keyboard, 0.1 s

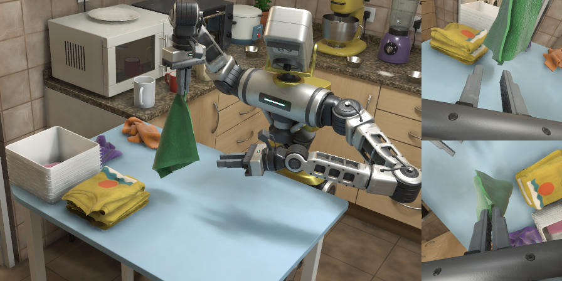R -43 553 1373, 0 100 0, -78 0 -63, 4. L 79 744 1328, -94 24 26, 27 0 96, 26. Base. Camera 906, 3 46 89, 100 -6 0

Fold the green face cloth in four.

R> e4 x4 L> a2
